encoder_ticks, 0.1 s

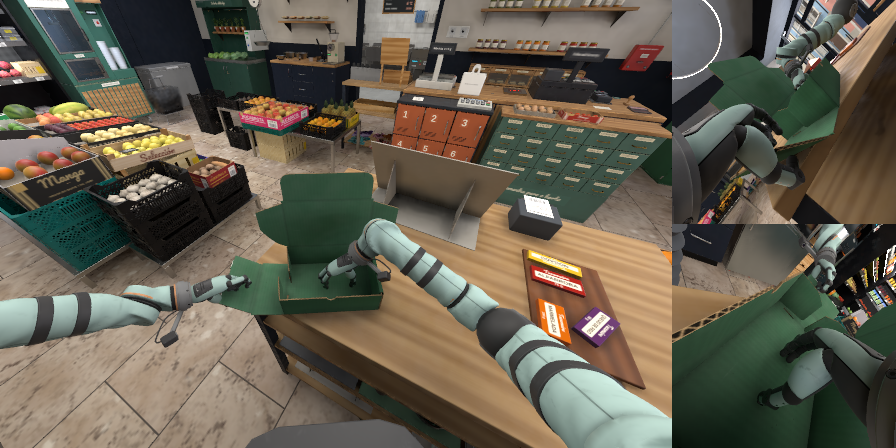R joints 45 25 -36 86 97 -90 -19, 470 -34 874, 1 1 -100, 1 100 1, 56, tips 13 3 104, 17 72 105, 3 71 105. L joints 63 77 -100 103 33 35 17, 444 213 897, 27 -51 -82, -38 72 -58, 23, tips 13 -15 91, 13 -63 91, 5 -37 62. Torso joints 283. Base. Camera 122 -4 1418, 74 -5 -67, -6 -100 1
2566,2333,1636,3028,3150,1024,1837,56,13,3,104,17,72,105,3,71,105,2769,2927,913,3216,2420,2449,2245,23,13,-15,91,13,-63,91,5,-37,62,283,0,0,2048

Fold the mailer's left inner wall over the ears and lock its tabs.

2564,2328,1631,3021,3145,1024,1833,55,12,7,104,19,74,105,3,75,106,2824,2930,905,3227,2419,2418,2305,22,13,-16,91,13,-64,91,5,-37,62,282,0,0,2048
